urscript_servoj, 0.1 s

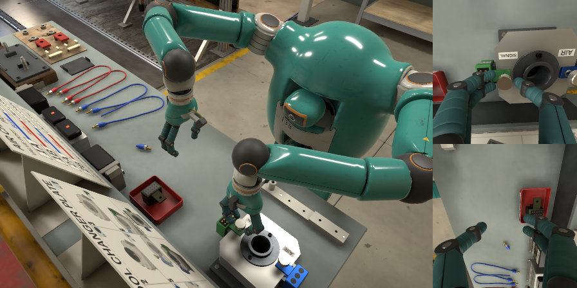R joints 102 66 -71 103 104 -94 63, 463 -190 183, -1 1 -100, 100 -5 -1, 62, tips 0 -40 145, 12 39 146, -12 39 146. L joints 101 39 -74 80 -86 92 144, 524 54 116, 0 2 -100, 15 99 2, 31, tips 0 24 146, 12 -24 147, -12 -23 147. Torso joints 465. Base. Camera 890 249 803, -55 -43 -72, -64 77 4
servoj([1.7868, 1.1592, -1.2443, 1.7989, 1.8109, -1.6351, 1.1019]) # right
rq_move(130) # right
set_thumb([0.000, -0.040, 0.145]) # right
set_index([0.012, 0.039, 0.146]) # right
set_middle([-0.012, 0.039, 0.146]) # right
servoj([1.7694, 0.6720, -1.2830, 1.3959, -1.5082, 1.6006, 2.5168]) # left
rq_move(193) # left
set_thumb([0.000, 0.024, 0.146]) # left
set_index([0.012, -0.024, 0.147]) # left
set_middle([-0.012, -0.023, 0.147]) # left
set_torso([0.465])
set_base([0.000, 0.000, 0.0000])

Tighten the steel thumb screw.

rq_move(129) # right
set_thumb([0.000, -0.041, 0.145]) # right
servoj([1.7694, 0.6715, -1.2828, 1.3948, -1.5076, 1.6011, 2.5215]) # left
set_thumb([0.000, 0.025, 0.146]) # left
